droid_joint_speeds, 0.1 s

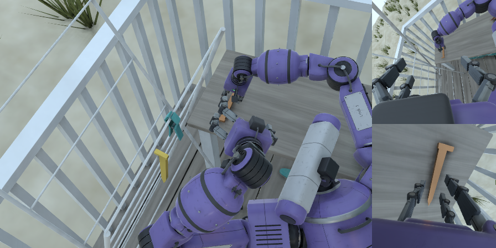R joints 149 47 -96 77 -82 71 -73, 791 49 686, 24 10 -97, 68 69 24, 45. L joints 75 129 56 113 124 -93 20, 392 167 1151, 81 -28 -51, -52 -74 -42, 128. Torso joints 78. Camera -161 396 2054, 55 -7 -83, -33 -93 -14

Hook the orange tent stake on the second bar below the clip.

[-0.20, -0.41, 0.04, -0.86, 0.33, 0.32, -0.54, 0.65, 0.00, -0.02, -0.01, 0.00, -0.01, -0.01, -0.01, 0.00, -0.001]
